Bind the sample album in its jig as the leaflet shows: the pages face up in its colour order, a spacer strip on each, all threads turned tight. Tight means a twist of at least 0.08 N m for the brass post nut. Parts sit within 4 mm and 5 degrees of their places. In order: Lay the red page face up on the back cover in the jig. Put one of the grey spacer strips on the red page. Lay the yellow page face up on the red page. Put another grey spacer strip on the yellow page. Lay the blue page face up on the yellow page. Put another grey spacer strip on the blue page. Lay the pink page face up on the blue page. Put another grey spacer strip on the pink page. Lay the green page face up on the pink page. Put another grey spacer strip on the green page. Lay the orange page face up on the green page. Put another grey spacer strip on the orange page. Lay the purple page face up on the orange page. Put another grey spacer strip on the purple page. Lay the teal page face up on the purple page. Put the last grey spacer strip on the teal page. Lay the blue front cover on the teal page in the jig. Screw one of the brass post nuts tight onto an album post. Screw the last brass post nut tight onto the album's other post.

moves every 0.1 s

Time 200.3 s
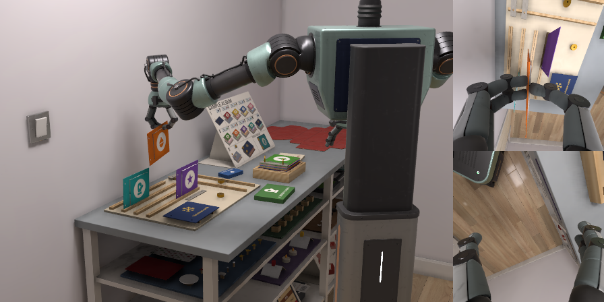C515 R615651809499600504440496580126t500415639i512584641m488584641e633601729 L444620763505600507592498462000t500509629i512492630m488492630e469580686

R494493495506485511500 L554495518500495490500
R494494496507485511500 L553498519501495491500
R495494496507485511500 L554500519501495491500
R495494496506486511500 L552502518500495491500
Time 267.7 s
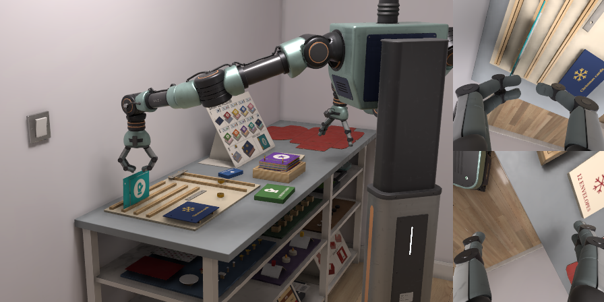C515 R615652854495599509438490578126t500419642i512579644m488580644e648602775 L423649728500600500600500494021t500520630i512481631m488481631e489571687

B502499485
B502500489
B505502478
B508503461
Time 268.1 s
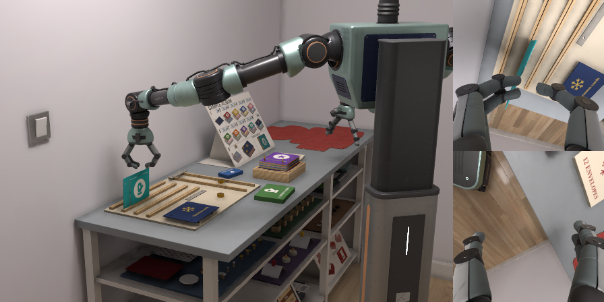C515 R623651855495599509442490581126t500419642i512579644m488580644e651602775 L425649739500600500599500488021t500520630i512481631m488481631e488571695

B512504445
B514504435
B516505430
B515505429
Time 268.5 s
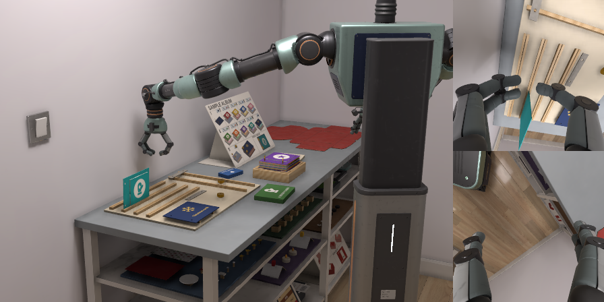C515 R648652859497599510457490590126t500419642i512579644m488580644e662602775 L433649780500600500596500471021t500520630i512481631m488481631e487571724

B514504434
B512503444
B509503457
R501499498 B506502472
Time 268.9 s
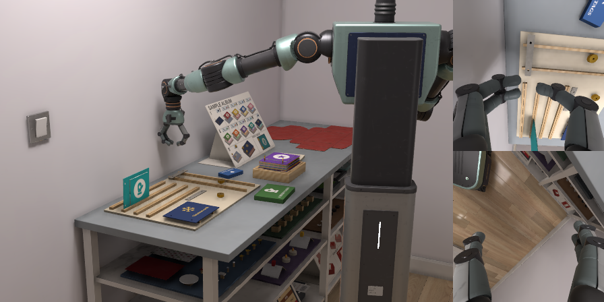C515 R674652857498599510474490596126t500419642i512579644m488580644e672602772 L448649818500600500589500455021t500520630i512481631m488481631e491571751

hold
hold
hold
hold
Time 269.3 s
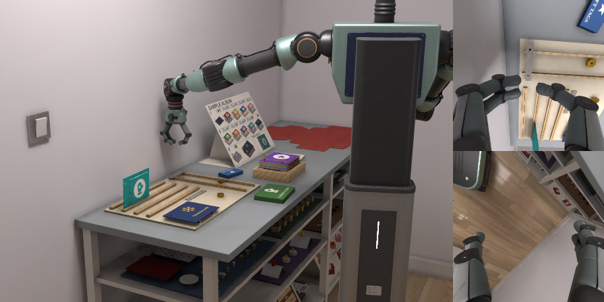C515 R675652857499599510475490596126t500419642i512579644m488580644e673602772 L449649819500600500589500454021t500520630i512481631m488481631e492571755

hold
hold
R501501499 L502499499
R500505498e500506501 L501505498e501508501
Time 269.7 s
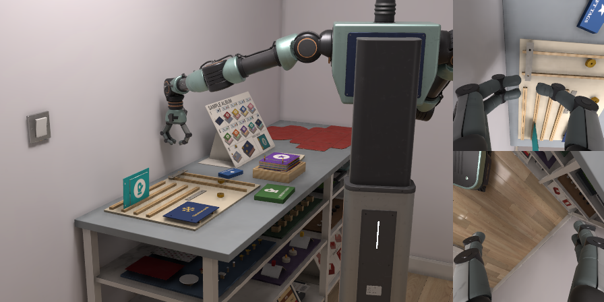C515 R675652857499599510475490596126t500419642i512579644m488580644e673602772 L449649820500600500589500454021t500520630i512481631m488481631e492571755

R500513498e500514501 L501513497e501517501
R501521498e500520501 L501521498e502524502
R501525499e501521501 L501524499e503527503
R501525499e501520501 L501523499e502526503
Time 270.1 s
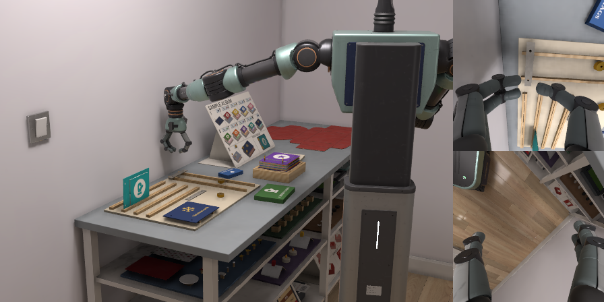C515 R675662857499599510475490596126t500419642i512579644m488580644e673609772 L449659819500600500589500454021t500520630i512481631m488481631e493579755

R501521499e500520501 L501520498e501523501
R501514499e500519502 L501513498e498517499
Re499511502
hold
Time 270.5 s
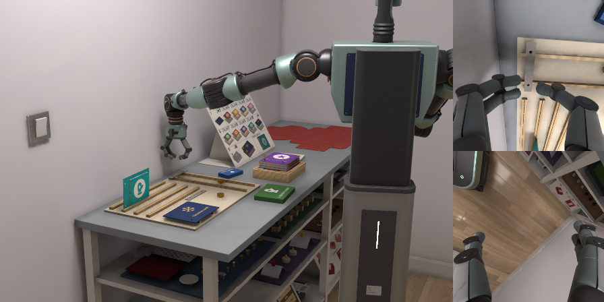C515 R675667857499599510475490596126t500419642i512579644m488580644e673617772 L449664819500600500589500454021t500520630i512481631m488481631e492586755

hold
hold
hold
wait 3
L503506499
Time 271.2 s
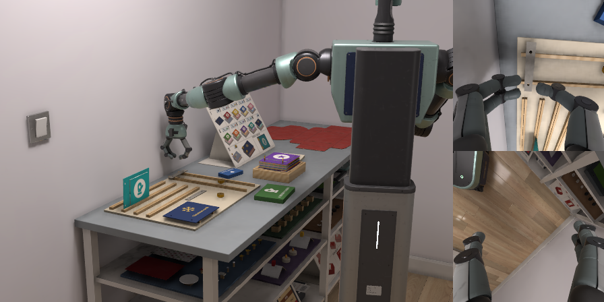C515 R675667857499599510475490596126t500419642i512579644m488580644e673617772 L449664819500600500589500454021t500520630i512481631m488481631e492586755

L503513500500501500500
L503516500
L503513500500501501500
L502507499500501501500
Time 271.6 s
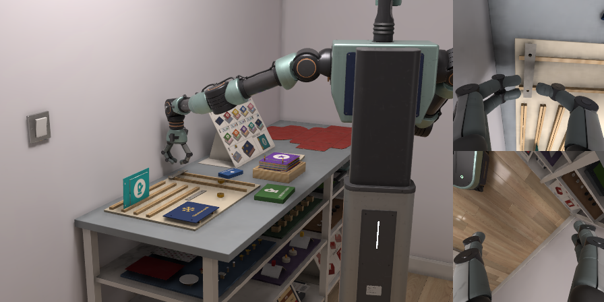C515 R675667857499599510475490596126t500419642i512579644m488580644e673617772 L449670820500600500588500453021t500520630i512481631m488481631e495591757

hold
hold
hold
hold
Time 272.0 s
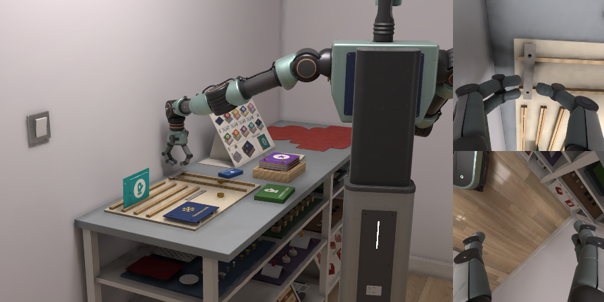C515 R675667857499599510475490596126t500419642i512579644m488580644e673617772 L449671820500600500588500452021t500520630i512481631m488481631e495592758

L501506498501500500500
L500513498502500499500
L501517498502500499500
L501516498
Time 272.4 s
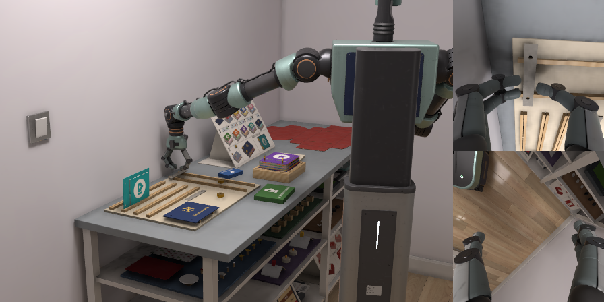C515 R675667857499599510475490596126t500419642i512579644m488580644e673617772 L449676820501600502588500452021t500520630i512481631m488481631e497594759

L501514498
L501510499
L501505499
hold
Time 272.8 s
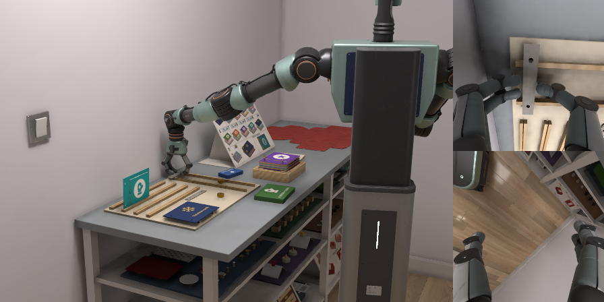C515 R675667857499599510475490596126t500419642i512579644m488580644e673617772 L449681820501600502588500452021t500520630i512481631m488481631e500597763

hold
hold
Lt500494500i500505500m500506500
hold
Li500505500m500506500
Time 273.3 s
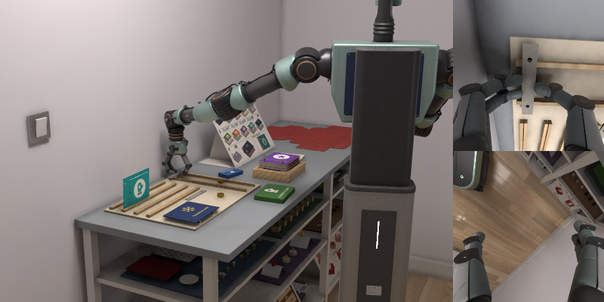C515 R675667857499599510475490596126t500419642i512579644m488580644e673617772 L449681820501600502588500452015t500516630i512484631m488485632e500597763

Lt500501499i500501499m500501499
Lt500499498i500502499m500502498
Lt500498498i500502499m500503498
Lt500496498i500502499
hold
hold
Li500503499m500503499
hold
L502499499
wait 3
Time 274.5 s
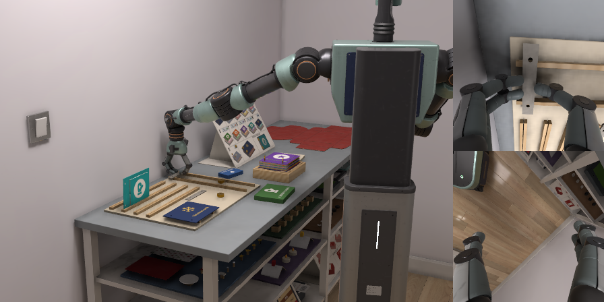C515 R675667857499599510475490596126t500419642i512579644m488580644e673617772 L449681820501600502588500452014t500517629i512485630m488486631e500597763

L501493499501500500500
L501486499
L502474499
L507468499500502500500
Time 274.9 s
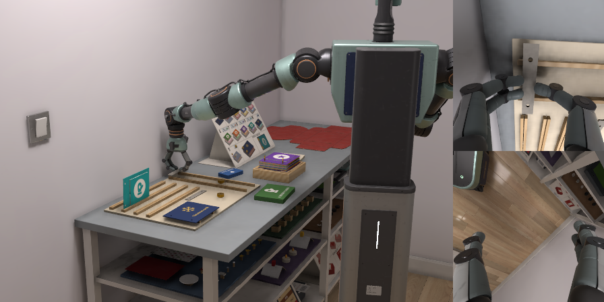C515 R675667857499599510475490596126t500419642i512579644m488580644e673617772 L449676820501600503588501452014t500517629i512486631m488486631e497594759

L524473503500509500500
L543484507500516500500
L555491510500520500500
L556493510500520500500
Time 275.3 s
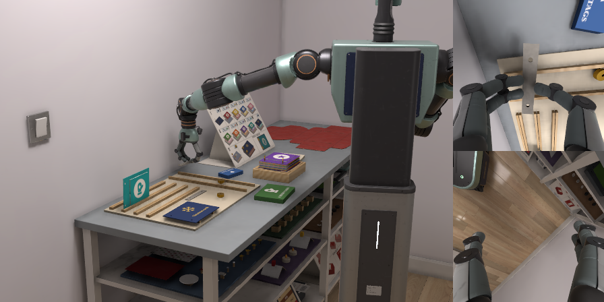C515 R675667857499599510475490596126t500419642i512579644m488580644e673617772 L464668823500600502577501436014t500517629i512486631m488486631e491585751

L555494511500519499500
L553494510500519499500
L555494511500520499500
L555493511500520500500
